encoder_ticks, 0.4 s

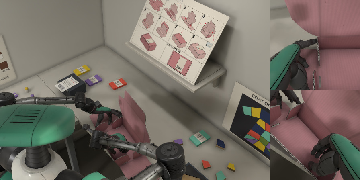R joints 100 24 -109 122 45 -89 116, 417 -4 847, 3 0 -100, 98 -18 3, 15, tips 15 31 124, 21 62 125, 4 61 125, -12 61 122, -28 63 109. L joints 66 57 -73 105 68 -46 53, 523 123 825, -18 -46 -87, -98 9 15, 96, tips -12 26 110, 57 -119 111, 4 -153 102, -13 -69 117, -38 -123 85. Torso joints 223. Base. Camera -201 -534 1972, 60 42 -68, 57 -82 0
3182,2316,808,3438,2558,1032,3364,15,15,31,124,21,62,125,4,61,125,-12,61,122,-28,63,109,2798,2698,1219,3240,2825,1524,2652,96,-12,26,110,57,-119,111,4,-153,102,-13,-69,117,-38,-123,85,223,0,0,2048

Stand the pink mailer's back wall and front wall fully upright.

3182,2315,808,3435,2559,1033,3362,3,15,37,124,21,56,125,4,53,125,-13,51,122,-27,55,109,2793,2693,1214,3224,2840,1528,2630,96,-13,26,110,59,-117,112,4,-153,102,-15,-76,120,-38,-123,85,222,0,0,2048
